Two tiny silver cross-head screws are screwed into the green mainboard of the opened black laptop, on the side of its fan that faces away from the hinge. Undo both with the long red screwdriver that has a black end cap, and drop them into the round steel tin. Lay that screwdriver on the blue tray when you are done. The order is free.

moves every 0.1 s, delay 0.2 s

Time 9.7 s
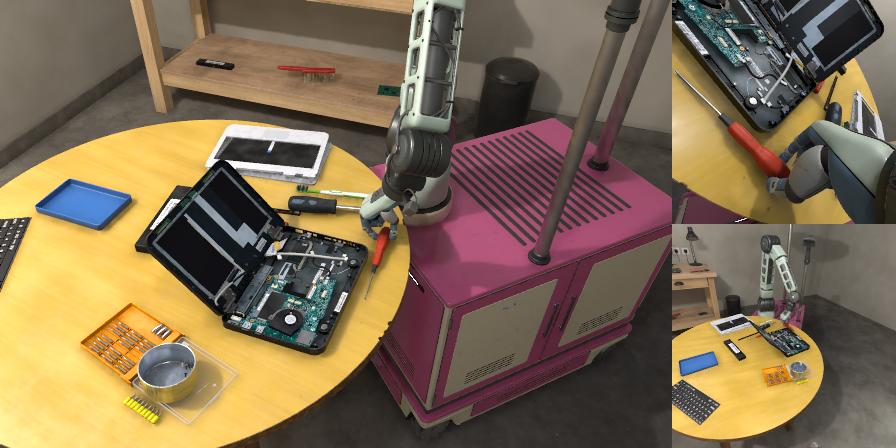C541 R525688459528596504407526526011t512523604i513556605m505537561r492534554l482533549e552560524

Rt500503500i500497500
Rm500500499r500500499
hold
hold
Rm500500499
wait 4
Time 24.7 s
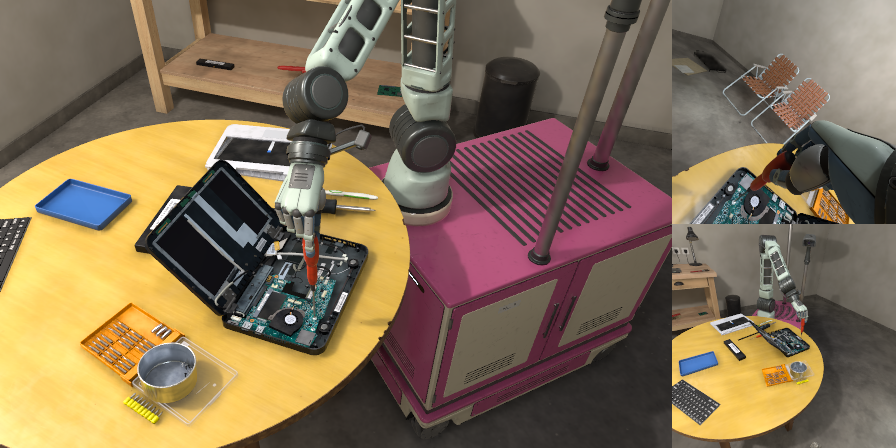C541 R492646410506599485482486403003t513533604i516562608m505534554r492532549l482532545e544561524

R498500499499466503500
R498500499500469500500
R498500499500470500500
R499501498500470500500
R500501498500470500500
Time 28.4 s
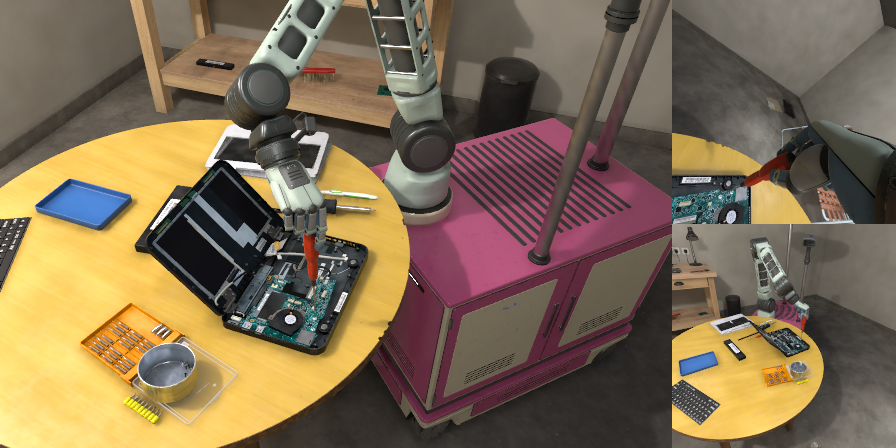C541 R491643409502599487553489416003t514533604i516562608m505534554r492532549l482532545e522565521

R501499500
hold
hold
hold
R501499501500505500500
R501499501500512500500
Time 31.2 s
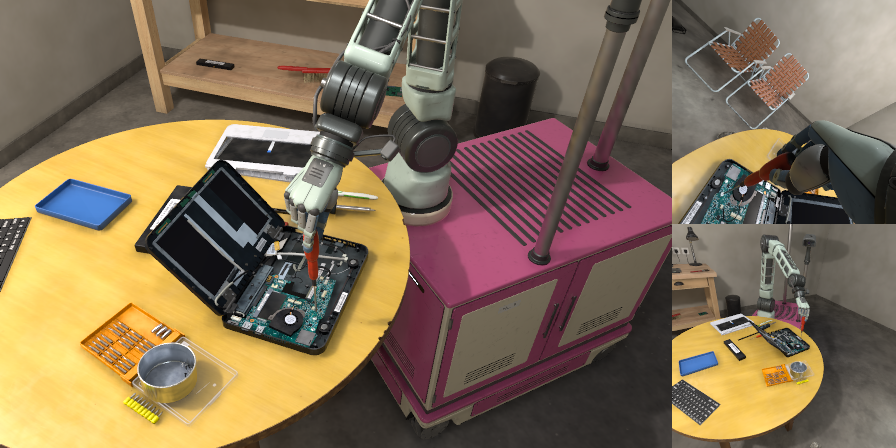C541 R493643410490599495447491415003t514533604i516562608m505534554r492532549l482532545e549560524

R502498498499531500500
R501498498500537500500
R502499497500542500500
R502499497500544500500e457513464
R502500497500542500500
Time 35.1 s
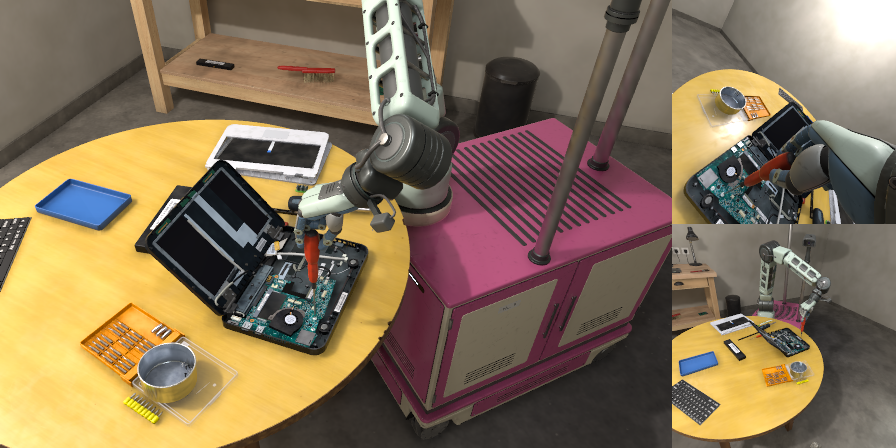C541 R494645408491599508403490520003t514533604i516562608m505534554r492532549l482532545e523569501

R501499501
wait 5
R501500501
hold
hold
R500500500
hold
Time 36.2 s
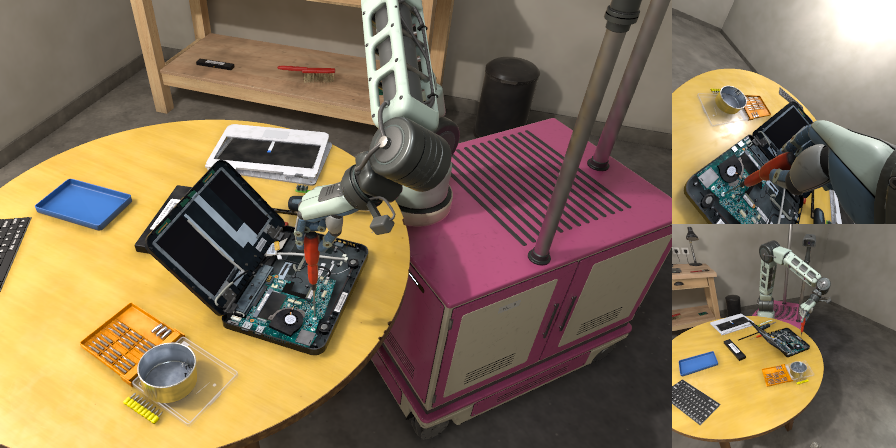C541 R494646408491599508403490520003t514533604i516562608m505534554r492532549l482532545e523569501

R501499501
hold
hold
hold
hold
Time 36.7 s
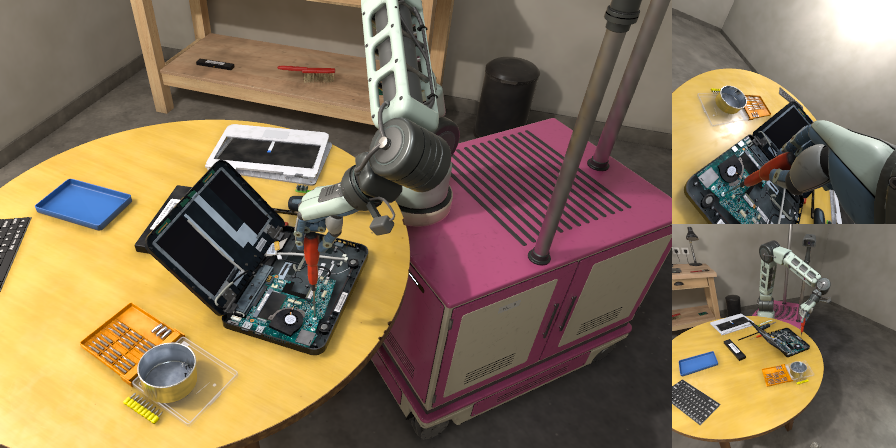C541 R494646408491599508403490520003t514533604i516562608m505534554r492532549l482532545e523569500

R501500500
R501501500500499500500
R501501501500496500500
R500501502500491500500
R500500502500485500500
R501500502500480500500
R501501503500476500500
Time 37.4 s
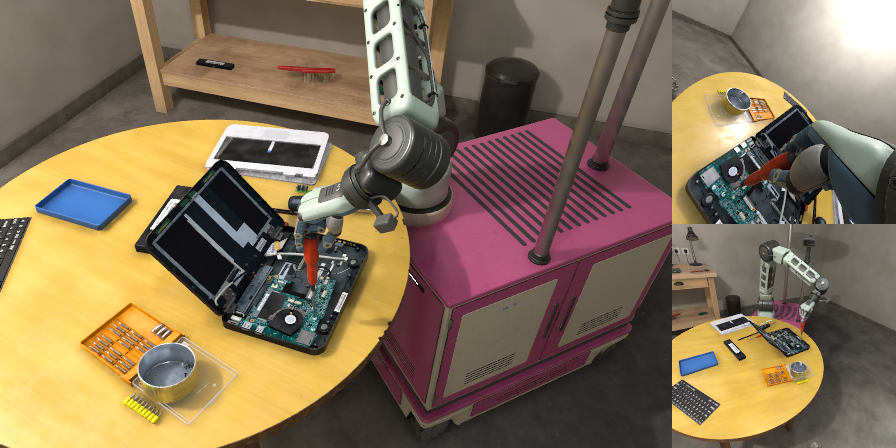C541 R494646408490599507401490510003t514533604i516562608m505534554r492532549l482532545e524568502

R500500504500473500500
R500500503500473500500
R500500503499473500500
R500500503499473500500
R500500503500473500500
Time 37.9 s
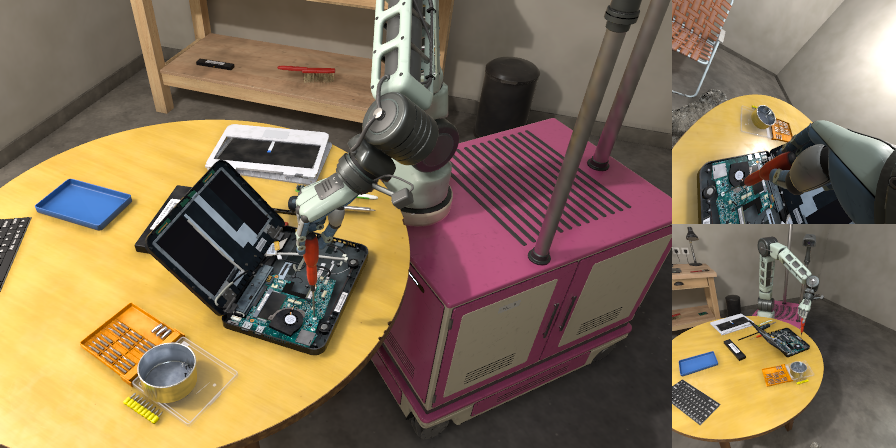C541 R494646409488599502407490465003t514533604i516562608m505534554r492532549l482532545e534563514

R500500502500473500500
R499500502500473500500
R499500502500473500500
R499500502500473500500
R499500501498477497500
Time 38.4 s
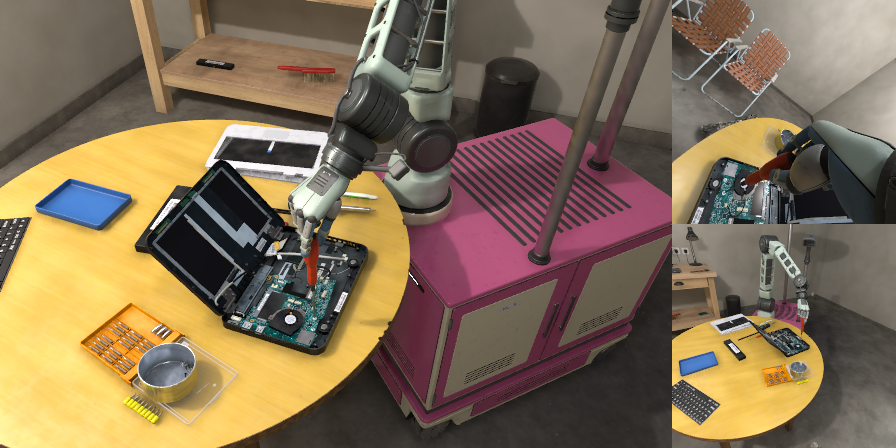C541 R493646410489599497435490424003t514533604i516562608m505534554r492532549l482532545e546561522

R499500500497479495500
R498500500499475499500
R497501501501468504500
R498501501501468503500
R499500500500471501500
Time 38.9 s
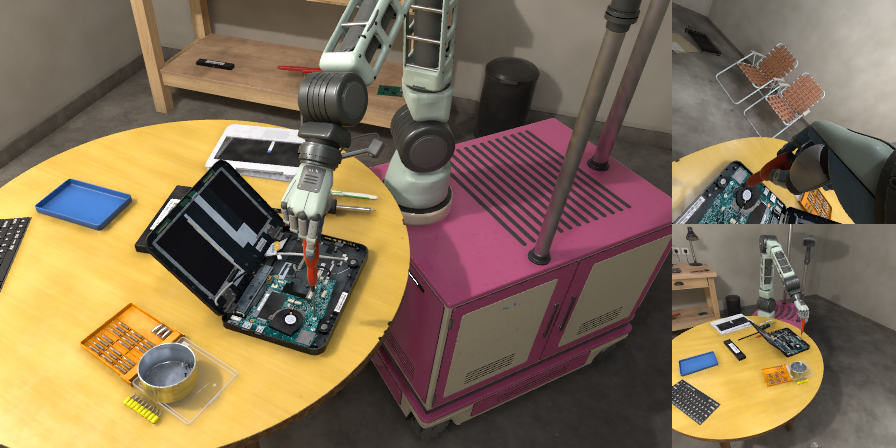C541 R492646410494599491476490403003t514533604i516562608m505534554r492532549l482532545e545561524

R499500500500472500500
R499500499500472499500
R499500499500473499500
R499501500500472499500
R499500500500472499500
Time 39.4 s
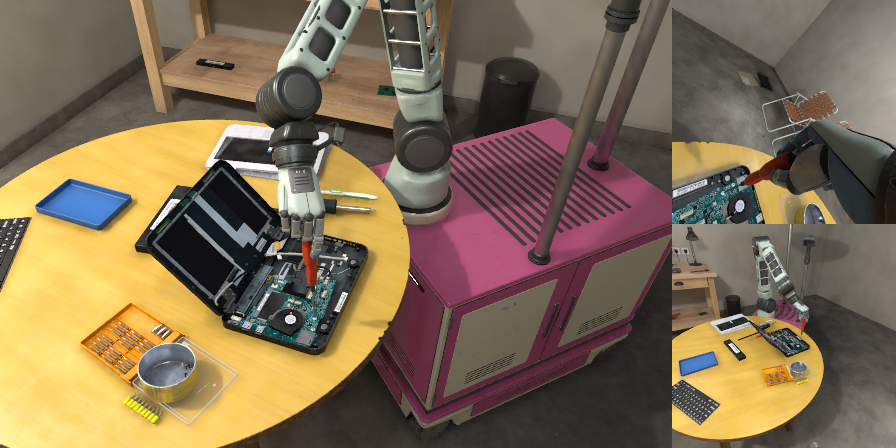C541 R491646409497599488529490405003t514533604i516562608m505534554r492532549l482532545e529563525

R499500499500473500500
R500500498500473500500
R501500498501474500500
R500501499501477500500
R500501499500482500500
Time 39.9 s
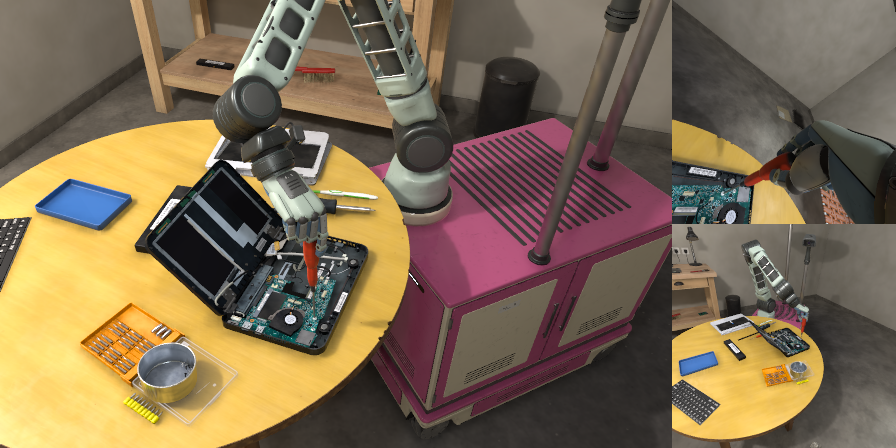C541 R490647409503599488571489431003t514533604i516562608m505534554r492532549l482532545e506570523

R501500499500487499500
R501500500501493500500
hold
hold
hold
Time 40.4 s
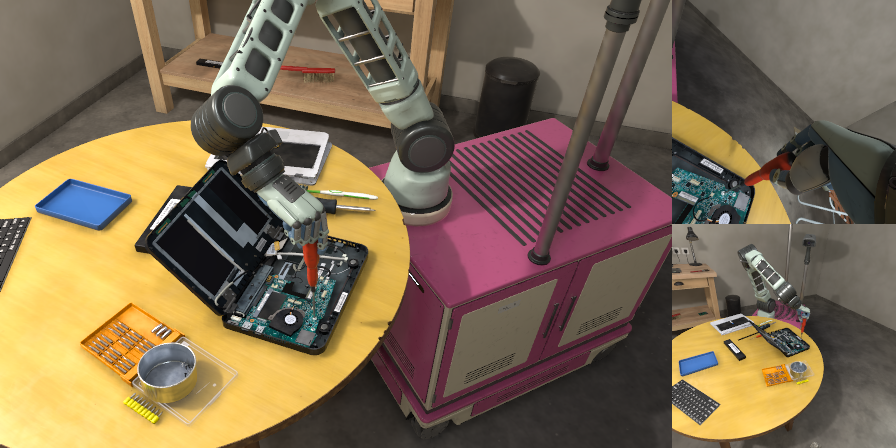C541 R490647408506599489586490450003t514533604i516562608m505534554r492532549l482532545e495576519

R502497500
R502494500
R501492500
R501491500500501500500
R502493501500507500500
R502496502500515500500
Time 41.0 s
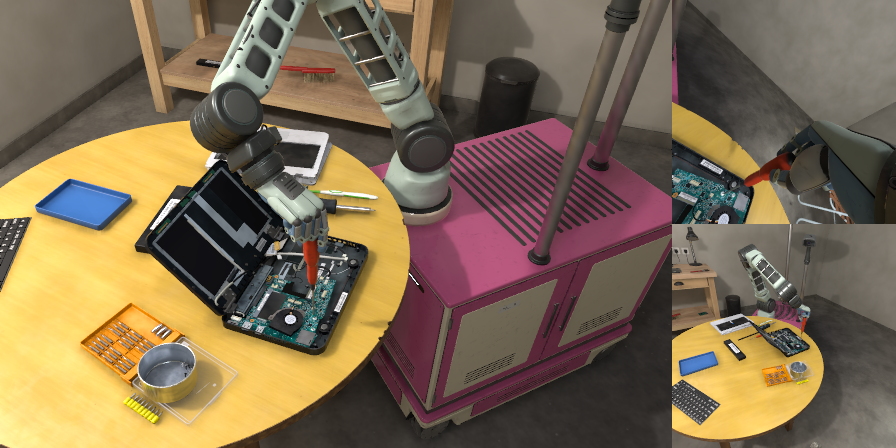C541 R490645408506599490586490450003t514533604i516562608m505534554r492532549l482532545e495576519

R503497503500530500500
R503498504500543500500
R504499503500548500500
R504500503500549500500
R504500502500541500500
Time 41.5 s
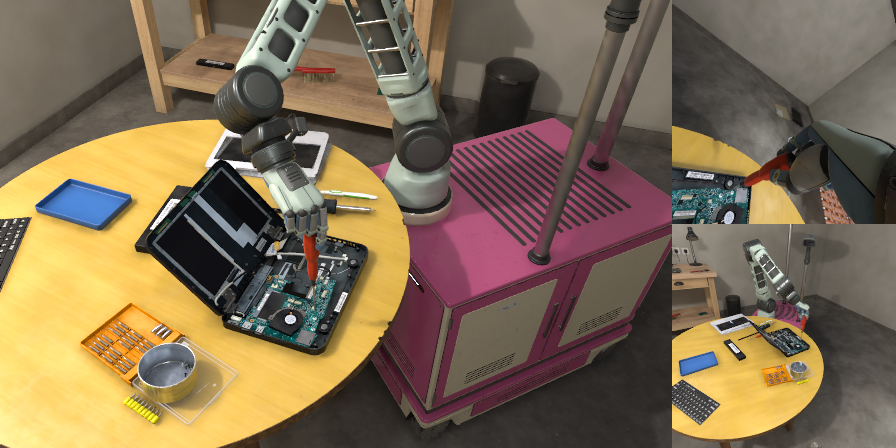C541 R491643409501599488558490419003t514533604i516562608m505534554r492532549l482532545e513567524

R505498501500535501500
R503499501500531501500
R503499500500527501500
R503499500500523500500
R503499500500521500500
